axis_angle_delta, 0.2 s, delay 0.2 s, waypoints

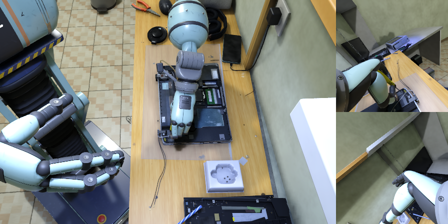R 506 -37 492, 7 94 -32, 99 -10 -8, 96, tips 15 -12 123, 21 106 124, 4 106 125, -13 107 122. L 442 220 76, -5 -20 -98, -68 72 -11, 6, tips 17 -32 106, 18 -62 108, 7 -44 74, -10 -40 66. Camera 707 -103 814, -36 41 -84, 74 67 1

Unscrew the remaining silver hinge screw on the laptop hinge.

right position: 0.1 0.0 0.0
left position: 0.3 -0.4 0.2; rotation: -0.01 -0.01 -1.00 30.2; gripper: 0.6; thumb: 0.0 0.0 -0.1; index: 0.0 0.0 0.0; middle: 0.0 0.0 0.0; ring: 0.0 0.0 0.0
